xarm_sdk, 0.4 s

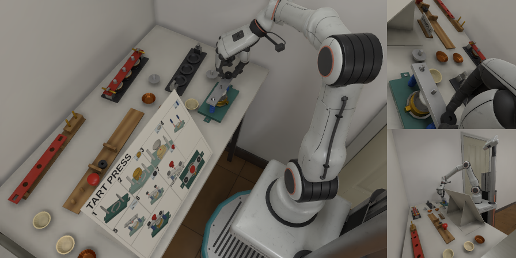R 473 -273 112, 0 0 -100, 75 66 0, 9, tips 22 45 176, 22 89 178, 9 62 100, -14 57 89, -30 57 79. Base. Camera 152 467 973, 29 -45 -84, -83 -56 2
arm.set_servo_cartesian([472.5, -272.7, 111.7, 179.8, -0.1, 131.5])
arm.set_gripper_position(54)
arm.move_thumb(21.5, 45.5, 176.2)
arm.move_index(21.8, 88.9, 178.1)
arm.move_middle(9.1, 61.9, 99.6)
arm.move_ring(-14.0, 57.1, 88.5)
arm.move_little(-29.9, 56.6, 79.3)
base.move(0.0, 0.0, 0.0)

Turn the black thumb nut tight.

arm.set_servo_cartesian([472.7, -273.0, 111.9, 180.0, -0.1, 110.5])
arm.set_gripper_position(0)
arm.move_thumb(25.5, 80.5, 162.2)
arm.move_index(28.8, 52.9, 163.1)
arm.move_middle(9.2, 62.0, 92.8)
arm.move_ring(-13.9, 58.2, 82.0)
arm.move_little(-30.0, 58.0, 75.1)
base.move(-0.1, 0.0, 0.0)
